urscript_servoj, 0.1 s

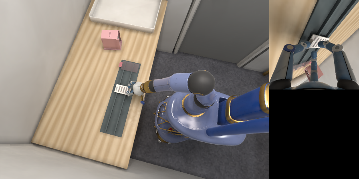R joints -32 19 -33 142 -27 -17 32, 494 0 54, 61 -1 -80, 80 -1 61, 26, tips 0 -21 146, 18 11 146, -19 10 147. Torso joints 485. Base. Camera 370 314 1106, 9 -30 -95, -97 -24 -1
servoj([-0.5502, 0.3241, -0.5842, 2.4806, -0.4737, -0.3019, 0.5609])
rq_move(208)
set_thumb([0.000, -0.021, 0.146])
set_index([0.018, 0.011, 0.146])
set_middle([-0.019, 0.010, 0.147])
set_torso([0.485])
set_base([0.000, 0.000, 0.0000])

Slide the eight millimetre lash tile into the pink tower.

servoj([-0.5380, 0.3785, -0.5774, 2.4809, -0.4610, -0.3573, 0.5609])
rq_move(214)
set_thumb([0.000, -0.019, 0.146])
set_index([0.016, 0.010, 0.146])
set_middle([-0.017, 0.009, 0.147])
